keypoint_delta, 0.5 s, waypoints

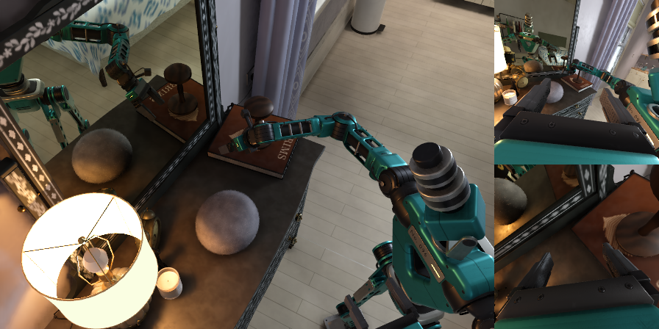R -43 1168 972, -50 76 41, 76 16 63, 94. L 273 885 318, -36 7 93, 93 -2 37, 94. Camera 1326, 0 80 60, 100 -1 0

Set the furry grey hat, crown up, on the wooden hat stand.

R406493402529517397465525448 L500500500
